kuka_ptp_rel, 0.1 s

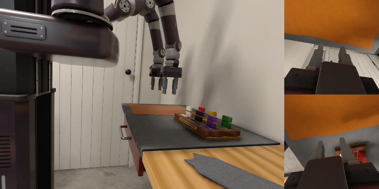R joints -39 47 19 78 -1 36 -48, 420 106 916, 0 -1 -100, 100 -3 0, 40. L joints 20 43 10 106 -1 21 -109, 425 322 915, 0 0 -100, -100 0 0, 40. Torso joints 775. Base. Camera 122 -559 978, 23 97 -12, 97 -23 7

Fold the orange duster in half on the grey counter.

R: PTP_REL {A1 -0.17, A2 0.26, A3 -0.15, A4 -0.31, A5 -0.22, A6 0.35, A7 0.38}
L: PTP_REL {A1 -0.04, A2 0.12, A3 -0.06, A4 -0.17, A5 0.02, A6 0.27, A7 -0.11}
L: GRIP(39.1)
